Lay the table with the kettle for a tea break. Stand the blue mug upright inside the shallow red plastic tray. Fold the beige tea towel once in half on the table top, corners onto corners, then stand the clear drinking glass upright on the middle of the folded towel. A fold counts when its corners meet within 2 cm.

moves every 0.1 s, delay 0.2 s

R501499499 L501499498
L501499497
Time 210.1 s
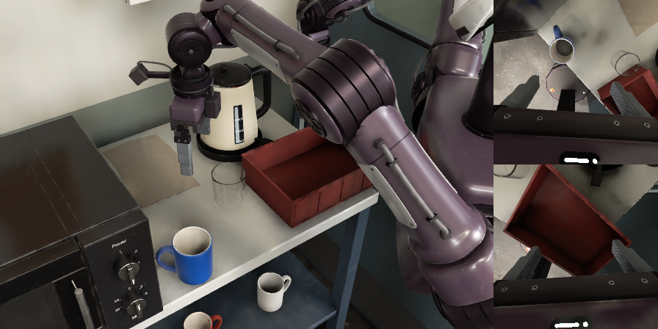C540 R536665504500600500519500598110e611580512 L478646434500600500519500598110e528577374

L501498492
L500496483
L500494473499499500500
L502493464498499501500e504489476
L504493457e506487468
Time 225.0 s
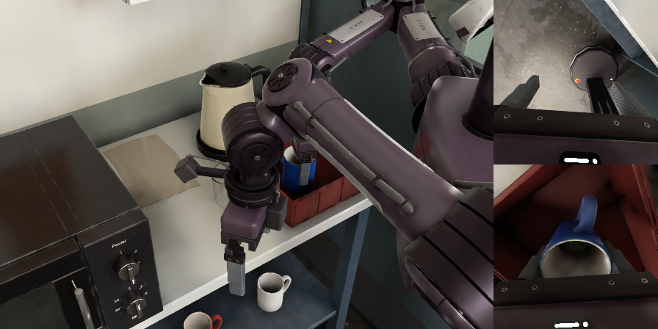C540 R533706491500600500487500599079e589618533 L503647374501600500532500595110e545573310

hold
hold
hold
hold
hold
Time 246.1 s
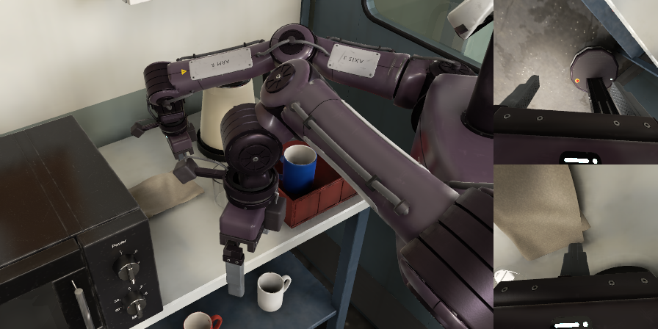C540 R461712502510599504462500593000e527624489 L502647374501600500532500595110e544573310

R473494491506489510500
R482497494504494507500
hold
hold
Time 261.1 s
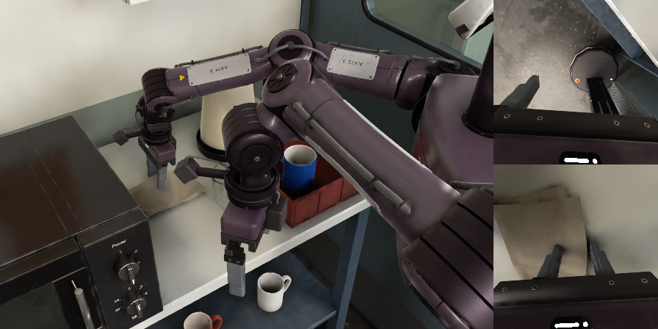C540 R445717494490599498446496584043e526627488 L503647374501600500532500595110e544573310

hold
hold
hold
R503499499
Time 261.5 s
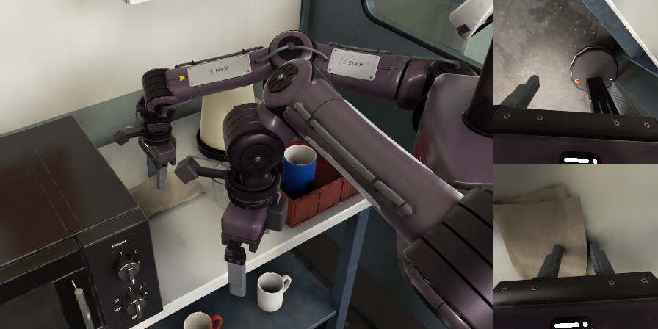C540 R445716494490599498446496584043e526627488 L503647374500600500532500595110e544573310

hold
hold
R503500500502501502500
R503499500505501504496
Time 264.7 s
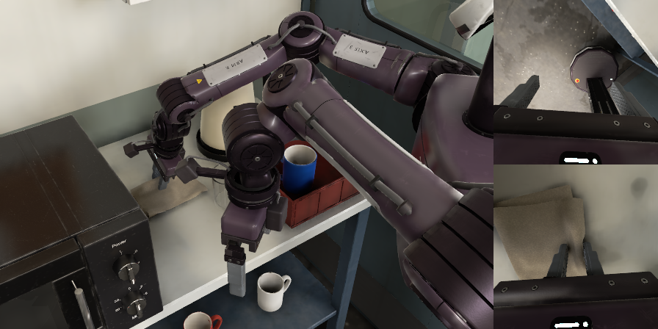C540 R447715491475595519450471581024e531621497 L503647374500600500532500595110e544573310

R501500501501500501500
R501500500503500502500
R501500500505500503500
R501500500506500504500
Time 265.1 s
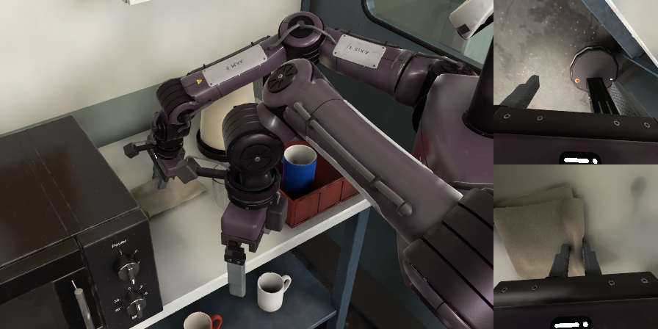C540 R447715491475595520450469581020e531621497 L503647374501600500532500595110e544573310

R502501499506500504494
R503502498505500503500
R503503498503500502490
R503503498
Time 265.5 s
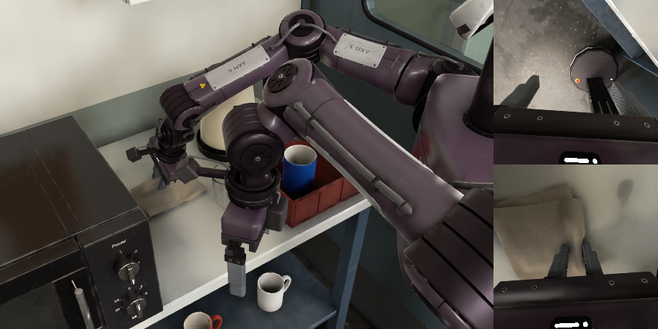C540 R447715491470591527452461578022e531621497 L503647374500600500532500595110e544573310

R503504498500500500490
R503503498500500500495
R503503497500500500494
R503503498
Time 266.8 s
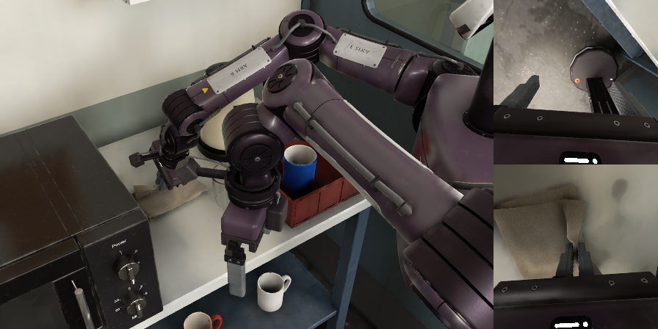C540 R448715489470591528452460578007e531621497 L503648374501600500532500595110e544573310

R502487499497500496500
R503488499497500496500
R502489498496500496500
R502491498497500496500
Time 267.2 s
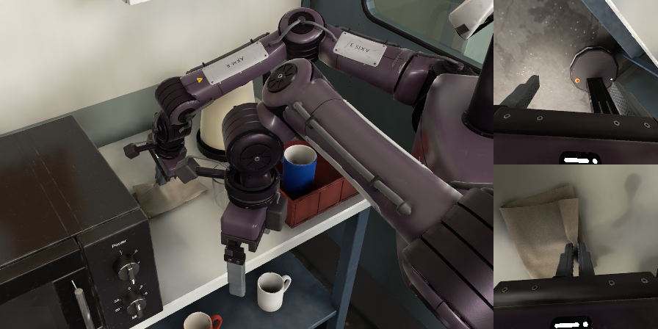C540 R449710488478595523449469580007e530619496 L503647374500600500532500595110e544573310

R502495499
hold
hold
hold
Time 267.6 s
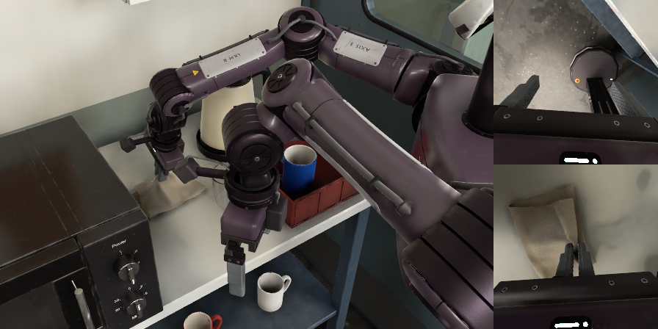C540 R449708488481596520448473581007e530618495 L503647374501600500532500595110e544573310

hold
R501499501
hold
R501500501
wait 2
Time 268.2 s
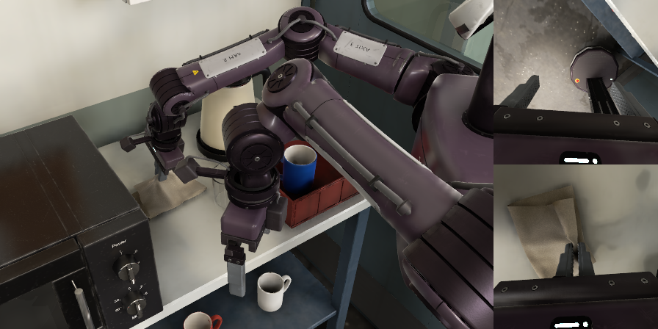C540 R449708488481596520448473581007e530618495 L503647374501600500532500595110e544573310

hold
hold
R503491498497500498500
R504483497495499495500
R505478496495498494500
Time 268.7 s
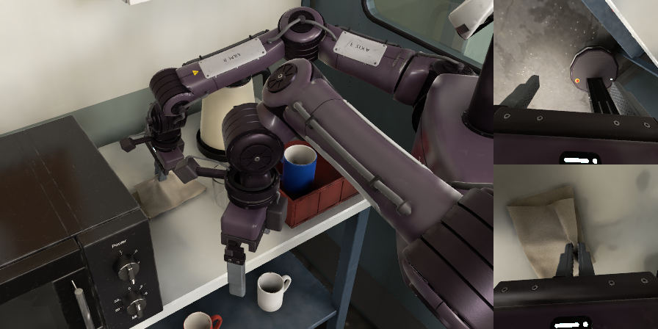C540 R449708488482596520448473581007e530618495 L503647374501600500532500595110e544573310

R506477493495498494500
R508477491494498494500e496488487
R510478489494497494500e496488487
R511481490495497494500e498488488
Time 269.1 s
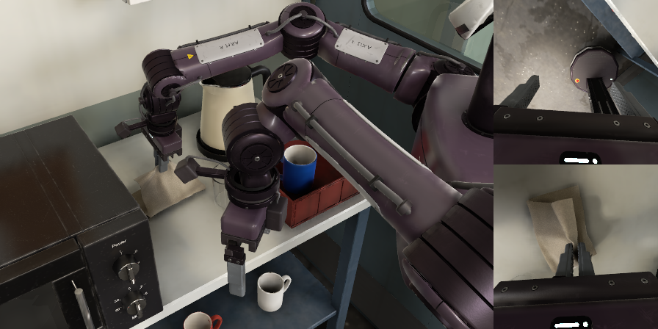C540 R451698486490599511444485581007e529615493 L503647374501600500532500595110e544573310

R510486491496498496500
R506492495
hold
R502500500500500499500
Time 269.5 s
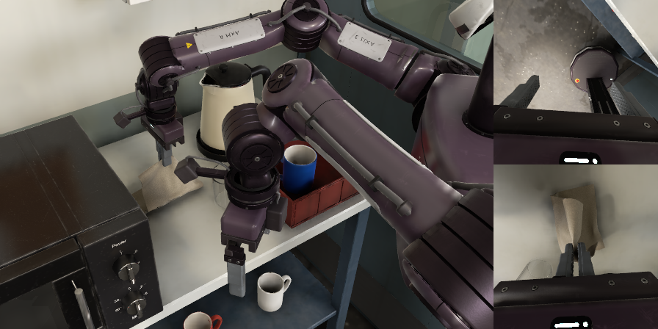C540 R454691482497600504440495580007e530608490 L503647374501600500532500595110e544573310

hold
hold
R502499500
hold
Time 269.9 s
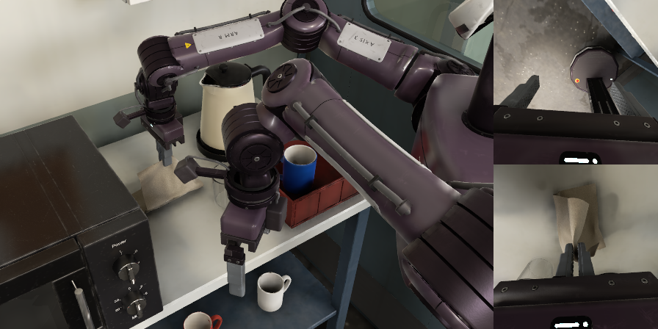C540 R454691482498600504440495580007e529608489 L502647374501600500532500595110e544573310

R502499500
hold
hold
R502499500
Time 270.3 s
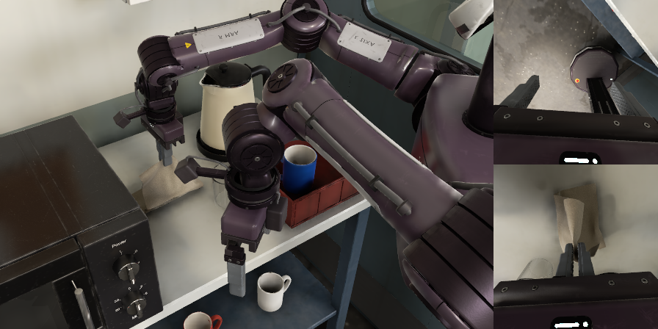C540 R455691482498600504440495580007e529608489 L503647374501600500532500595110e544573310

hold
hold
hold
hold
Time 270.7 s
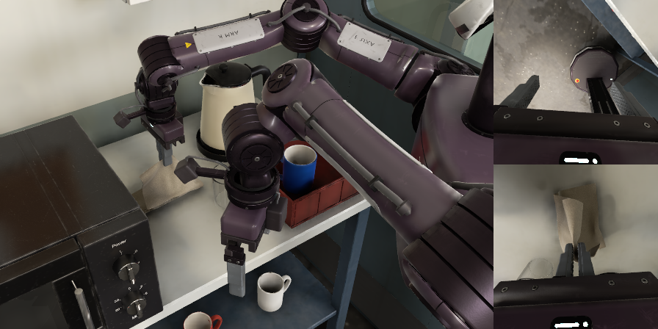C540 R455691482498600504440495580007e530608489 L503647374501600500532500595110e544573310

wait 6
R505503504499498500500
R507508508498495499500
R505511514498494500500
R501512517498495501500
R497513517499496501500
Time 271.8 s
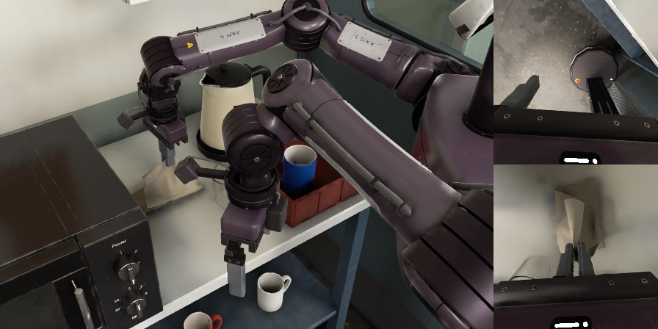C540 R456694485498600502435497576007e531610492 L503647374501600500532500595110e544573310

R494513515499497501500
R489513510499497503500
R487514507498497504500
R486515504498497503500
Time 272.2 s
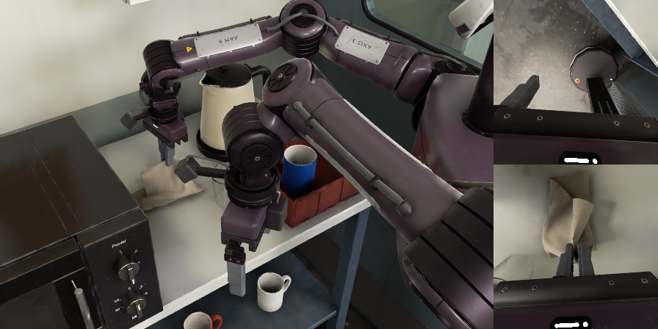C540 R452700492496600500431497573007e530614492 L503647374501600500532500595110e544573310

R485515502498498503500
R486515499499498504500
R488516498499499503500
R490516496499500503500
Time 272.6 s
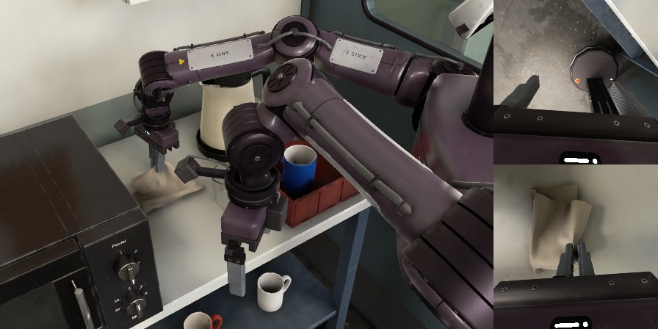C540 R445707493491600496429496570007e526621487 L503647374501600500532500595110e544573310

R492513496499500503500
R497507498
R501501499
hold
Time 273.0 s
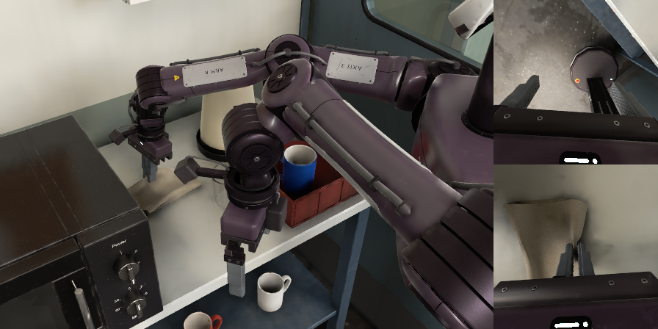C540 R441713492488599495429495570007e524627483 L503647374501600500532500595110e544573310

hold
hold
hold
R504500500
hold
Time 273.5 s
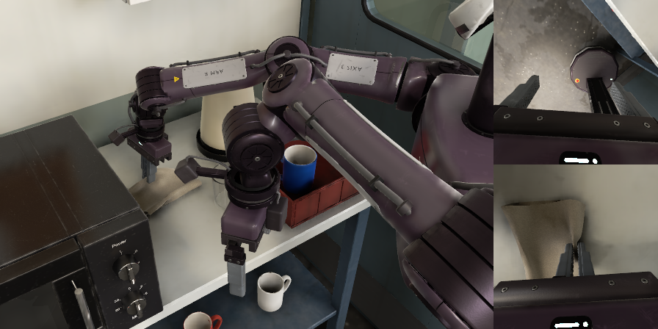C540 R441713492488599495429495570007e524628482 L503647374500600500532500595110e544573310

hold
hold
R503494501502501500500
R504489503504501501500
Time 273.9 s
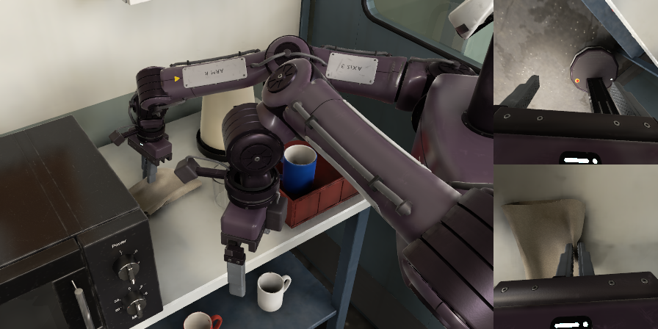C540 R441713492488599495429495570007e524627483 L503647374501600500532500595110e544573310

R504487503504501502500
R504488504504501501500
R504490506505501501500
R503491506505501501500
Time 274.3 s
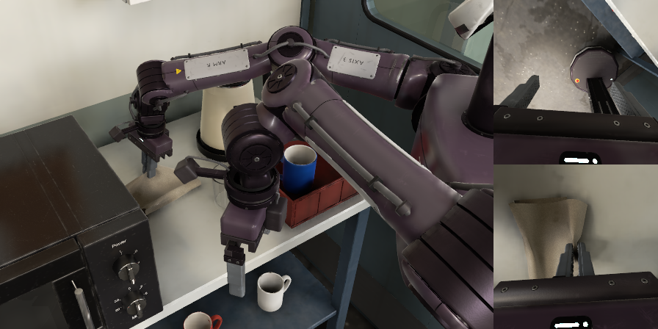C540 R441709493487599500430490571007e525624486 L503647374501600500532500595110e544573310

R503493507504501501500
R504495507504501501500
R504497508505502501500
R504497507504501501500
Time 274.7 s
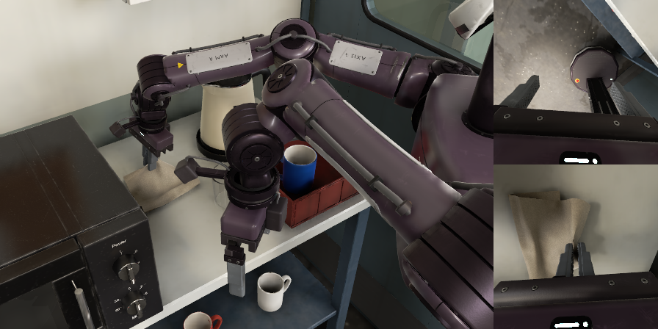C540 R442706496485599507431484571007e526621487 L503647374501600500532500595110e544573310

R503497504
hold
R502499500
hold
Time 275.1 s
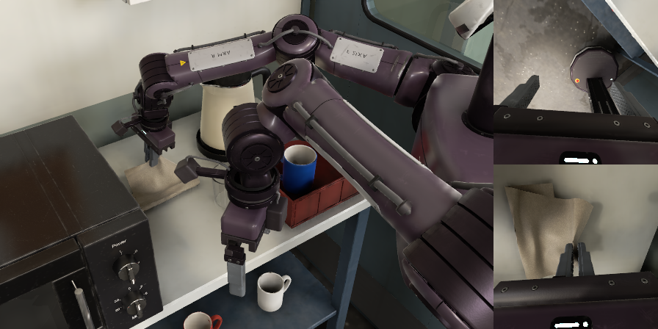C540 R442705498484598512432481571007e527619489 L503647374501600500532500595110e544573310

hold
hold
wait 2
Re497511496
Re497516498
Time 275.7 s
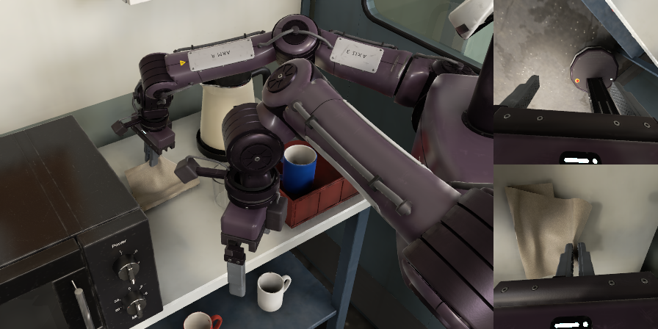C540 R442705498484598512432481571007e527619489 L503647374501600500532500595110e544573310

Re497516498
Re496515496
Re496514495
Re496513494
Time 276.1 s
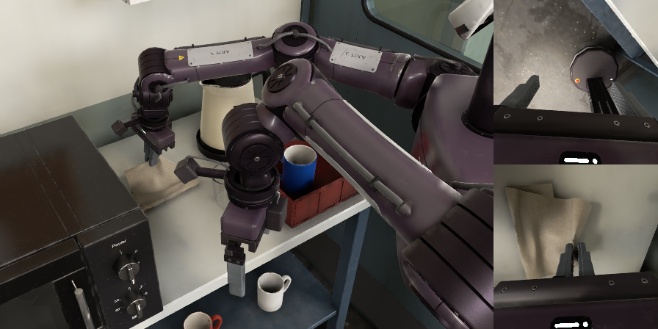C540 R442705498484598512432481571007e527624490 L503647374501600500532500595110e544573310

R502500499e496513493
R502499499e497511494 Le498499503
Re498511495
Re499508495
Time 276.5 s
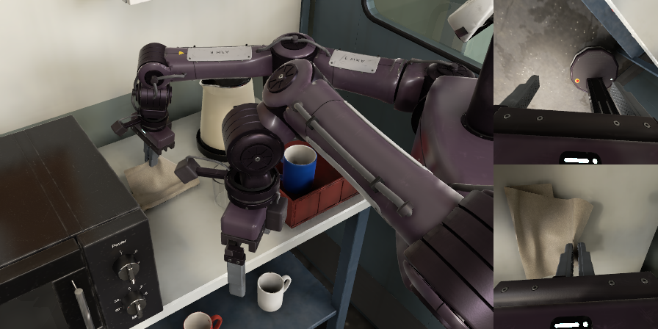C540 R442705498484598512432481571007e526629489 L503648374501600500532500595110e545573310

Re498511495
Re498511495
Re498511495
Re498512495
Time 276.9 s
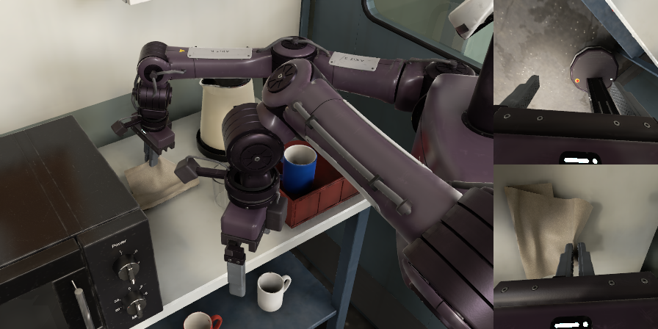C540 R442705499484598512432481571007e526630489 L503647374501600500532500595110e544573310

Re499522496
R505502501500501500500e502525498
Re502517499
Re501511497
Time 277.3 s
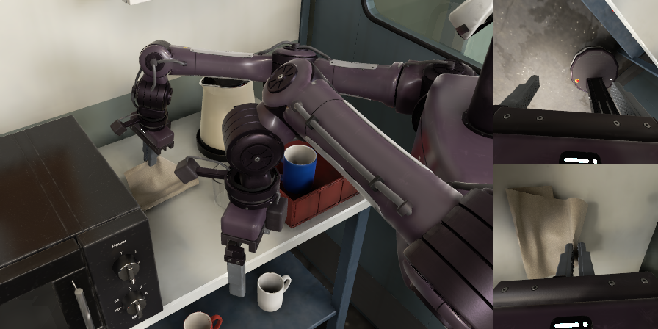C540 R442705498484598512432480571007e526635489 L503647374501600500532500595110e544573310

R501498498e500510496
R502499498e500509496
Re500508496
Re501511496
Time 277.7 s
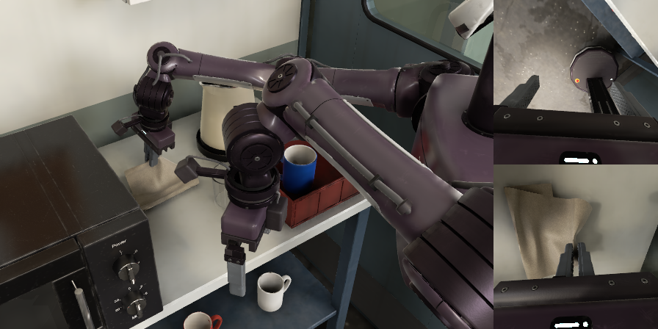C540 R442705498484598512432480571007e528642490 L503647374501600500532500595110e544573310

Re501512495
Re501513494
Re502515494
Re502515493
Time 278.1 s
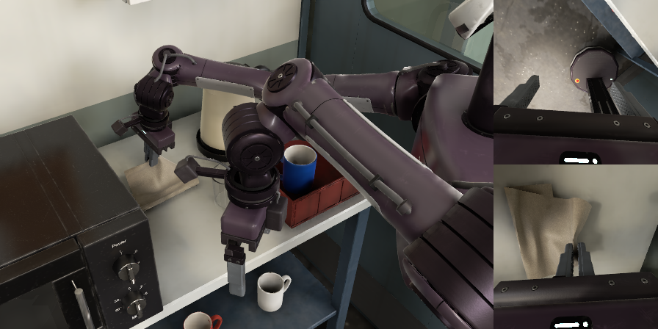C540 R442705499484598512433480571007e528647489 L503647374501600500532500595110e544573310

R502499499e502515493
R501501497501503500500e501510493
R500502495502506500500
R500502493502506501500
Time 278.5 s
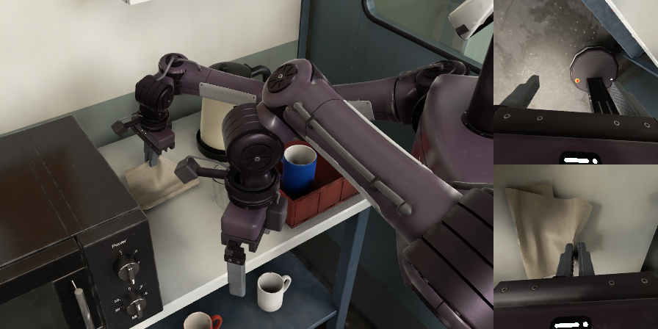C540 R442705498484598512433480572007e530654486 L503647374501600500532500595110e544573310

R500503493501506501500
R500503494501507500500
R500502494502507500500
R500502494502506501500
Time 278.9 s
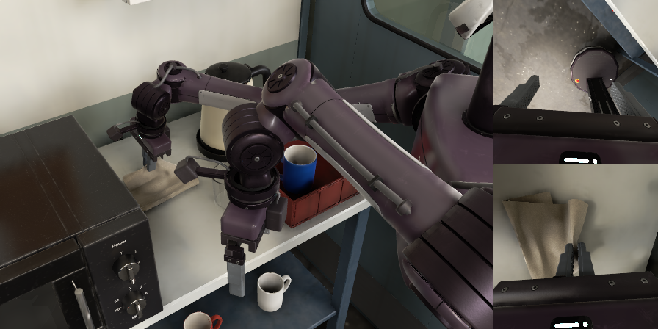C540 R441707496485598516440479577007e530657484 L503647374501600500532500595110e544573310

R500503494501506501500
R500503493501506501500
R499503493501507500500
R499503493500507500500
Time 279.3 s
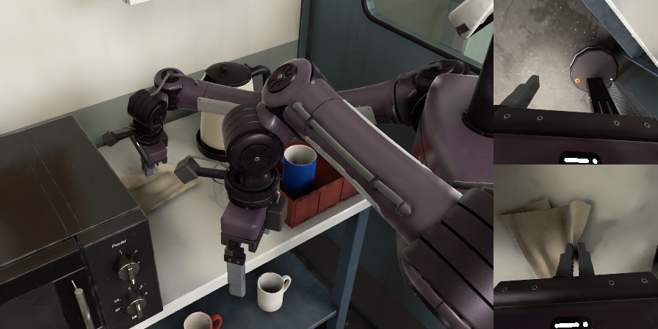C540 R440709493486597520450476583007e529658481 L503647374501600500532500595110e544573310

R499503493500506500500
R498503492500506499500
R498503492500506499500
R498504492500506499500
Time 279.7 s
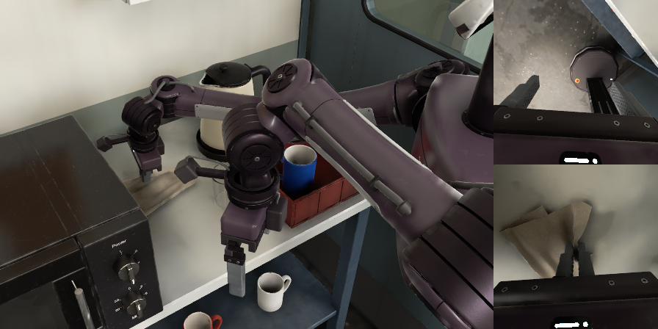C540 R439711490489597521457476587007e529657480 L503647374500600500532500595110e544573310

R499504492499506499500
R499502493500506499500
R500503495500505500500
R500501497500503500500
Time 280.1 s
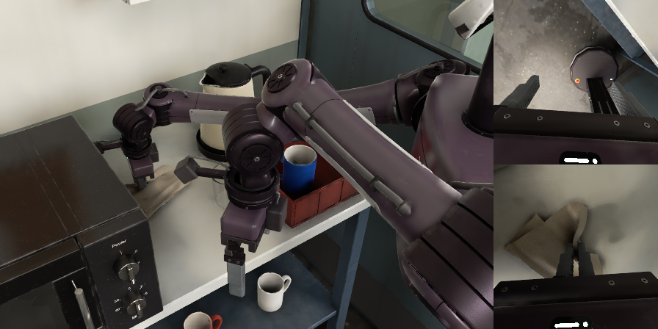C540 R437713486494597522466477591007e526653476 L503647374501600500532500595110e544573310

hold
hold
hold
hold
